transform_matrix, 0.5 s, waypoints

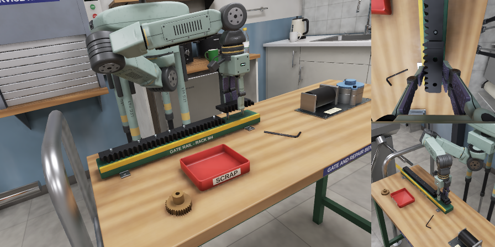R 601 96 945, 0 0 -100, -100 0 0, 38. Camera 1163 -331 1174, -85 37 -37, 45 88 -13
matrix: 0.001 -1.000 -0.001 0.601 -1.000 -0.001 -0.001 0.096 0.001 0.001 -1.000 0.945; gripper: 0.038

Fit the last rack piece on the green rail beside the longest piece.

matrix: 0.001 -1.000 0.008 0.600 -1.000 -0.001 0.000 0.098 0.000 -0.008 -1.000 0.932; gripper: 0.025
